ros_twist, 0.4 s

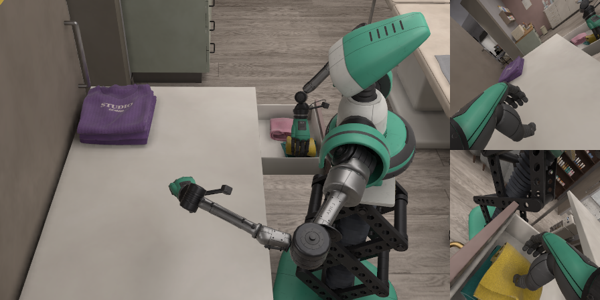R 216 -306 725, 2 -3 -100, -27 96 -4, 54, tips 15 13 125, 21 81 125, 4 82 126, -13 82 121, -28 84 109. L 505 313 975, 11 -18 -98, -50 84 -21, 46, tips 15 -16 124, 21 -77 125, 4 -77 125, -13 -78 122, -27 -80 109. Base. Camera 134 1310 2139, 19 -72 -67, -97 -26 1

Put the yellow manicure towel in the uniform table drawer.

right_twist: {linear: {x: -0.002, y: 0.009, z: -0.001}, angular: {x: 0.00, y: 0.00, z: 0.00}}
right_gripper: {position: 0.054}
right_thumb: {thumb_x: 0.000, thumb_y: 0.000, thumb_z: 0.000}
right_index: {index_x: 0.000, index_y: 0.000, index_z: 0.000}
right_middle: {middle_x: 0.000, middle_y: 0.000, middle_z: 0.000}
right_ring: {ring_x: 0.000, ring_y: 0.000, ring_z: 0.000}
right_little: {little_x: 0.000, little_y: 0.000, little_z: 0.000}
left_twist: {linear: {x: 0.000, y: 0.000, z: 0.000}, angular: {x: 0.00, y: 0.00, z: 0.00}}
left_gripper: {position: 0.046}
left_thumb: {thumb_x: 0.000, thumb_y: 0.000, thumb_z: 0.000}
left_index: {index_x: 0.000, index_y: 0.000, index_z: 0.000}
left_middle: {middle_x: 0.000, middle_y: 0.000, middle_z: 0.000}
left_ring: {ring_x: 0.000, ring_y: 0.000, ring_z: 0.000}
left_little: {little_x: 0.000, little_y: 0.000, little_z: 0.000}
cmd_vel: {linear: {x: 0.000, y: 0.000}, angular: {z: 0.000}}
